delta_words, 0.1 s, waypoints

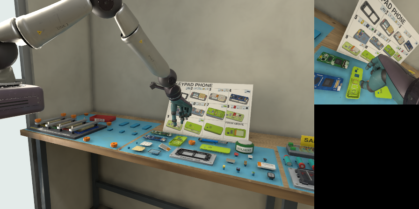R 104 237 901, 0 100 0, 65 0 76, 24, tips 15 20 125, 15 73 126, 6 44 74, -10 40 66, -21 39 60. Base. Camera 1130, 0 17 99, 100 -2 0

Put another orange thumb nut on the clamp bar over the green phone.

R right 50 down 13 near 32 tipaway 0 open 1t500500500i501500500m499500500r500501499l500501499 B500500500
